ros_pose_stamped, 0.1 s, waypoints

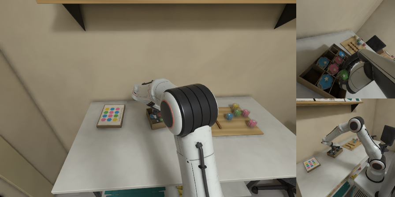R 647 24 62, 1 -5 -100, 21 -98 5, 38, tips 21 36 176, 34 95 178, 9 95 178, -14 59 84, -31 58 76. Base. Camera 29 153 699, 80 -4 -60, -5 -100 0
pose: {position: {x: 0.6471, y: 0.0235, z: 0.0615}, orientation: {x: 0.994, y: 0.106, z: 0.002, w: 0.024}}
gripper: {position: 0.0382}
thumb: {thumb_x: 0.0214, thumb_y: 0.0356, thumb_z: 0.1762}
index: {index_x: 0.0339, index_y: 0.0948, index_z: 0.1781}
middle: {middle_x: 0.0091, middle_y: 0.0953, middle_z: 0.1778}
ring: {ring_x: -0.0142, ring_y: 0.0593, ring_z: 0.0836}
little: {little_x: -0.0305, little_y: 0.0579, little_z: 0.0757}
base: {forward: 0.0000, left: 0.0000, turn_left: 0.000}

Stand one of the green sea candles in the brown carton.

pose: {position: {x: 0.6475, y: 0.0235, z: 0.0624}, orientation: {x: 0.993, y: 0.113, z: 0.000, w: 0.026}}
gripper: {position: 0.0407}
thumb: {thumb_x: 0.0213, thumb_y: 0.0345, thumb_z: 0.1763}
index: {index_x: 0.0340, index_y: 0.0959, index_z: 0.1782}
middle: {middle_x: 0.0091, middle_y: 0.0974, middle_z: 0.1779}
ring: {ring_x: -0.0142, ring_y: 0.0593, ring_z: 0.0830}
little: {little_x: -0.0297, little_y: 0.0578, little_z: 0.0762}
base: {forward: -0.0002, left: -0.0002, turn_left: 0.000}
